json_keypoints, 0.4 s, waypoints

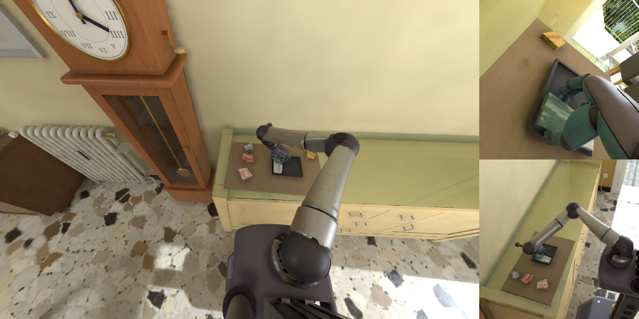R 585 -45 46, 0 1 -100, -12 -99 -1, 51, tips 15 14 124, 23 81 125, 6 80 125, -10 42 56, -22 42 51. Base. Camera 16 157 820, 58 3 -82, 5 -100 0
{"arm": {"points": [584.9, -46.2, 166.4, 589.2, -10.0, 46.6, 580.5, -80.8, 46.2], "thumb": [14.7, 13.8, 124.2], "index": [23.4, 80.6, 125.3], "middle": [6.5, 79.5, 125.0], "ring": [-10.4, 41.9, 56.3], "little": [-21.9, 41.8, 51.3]}, "base": [0.0, 0.0, 0.000]}

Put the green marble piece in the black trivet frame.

{"arm": {"points": [586.6, -44.4, 165.9, 590.0, -15.1, 46.1, 583.0, -72.1, 45.7], "thumb": [14.7, 15.9, 124.1], "index": [23.4, 79.7, 125.4], "middle": [6.3, 78.7, 125.1], "ring": [-10.6, 42.1, 56.1], "little": [-21.4, 41.8, 51.1]}, "base": [0.0, -0.1, 0.000]}
